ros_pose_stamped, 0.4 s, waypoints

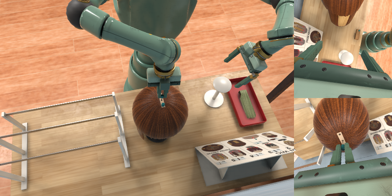R 548 -92 417, 20 -3 -98, 14 99 -1, 11. L 504 207 406, 0 -50 -87, -100 0 -1, 110. Base. Camera 920 -231 1205, -42 9 -90, 20 98 0
right_pose: {position: {x: 0.5476, y: -0.0917, z: 0.4171}, orientation: {x: 0.067, y: 0.992, z: -0.010, w: 0.102}}
right_gripper: {position: 0.0110}
left_pose: {position: {x: 0.5044, y: 0.2068, z: 0.4057}, orientation: {x: 0.682, y: -0.685, z: 0.183, w: 0.179}}
left_gripper: {position: 0.1100}
base: {forward: 0.0000, left: 0.0000, turn_left: 0.000}

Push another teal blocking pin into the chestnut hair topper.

right_pose: {position: {x: 0.5473, y: -0.0913, z: 0.3901}, orientation: {x: 0.067, y: 0.992, z: -0.010, w: 0.102}}
right_gripper: {position: 0.0000}
left_pose: {position: {x: 0.5044, y: 0.2066, z: 0.4057}, orientation: {x: 0.682, y: -0.685, z: 0.183, w: 0.179}}
base: {forward: 0.0002, left: 0.0002, turn_left: 0.000}
